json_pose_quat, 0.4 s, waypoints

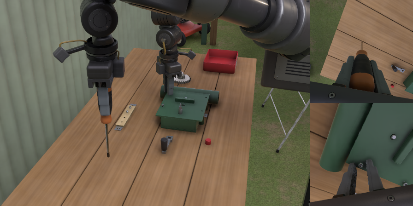R 469 -143 65, 0 0 -100, -69 72 0, 20. L 451 391 292, 0 0 -100, 30 -95 0, 29. Base. Camera 98 1060 721, 29 -82 -49, -94 -33 -1
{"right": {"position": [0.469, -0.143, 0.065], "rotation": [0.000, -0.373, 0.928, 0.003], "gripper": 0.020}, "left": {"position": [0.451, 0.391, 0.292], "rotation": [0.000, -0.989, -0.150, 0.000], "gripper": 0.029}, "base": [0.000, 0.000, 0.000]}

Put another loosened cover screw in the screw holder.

{"right": {"position": [0.469, -0.142, 0.065], "gripper": 0.000}, "left": {"position": [0.451, 0.390, 0.293], "rotation": [0.003, -0.989, -0.151, 0.000], "gripper": 0.000}, "base": [0.000, 0.000, 0.001]}
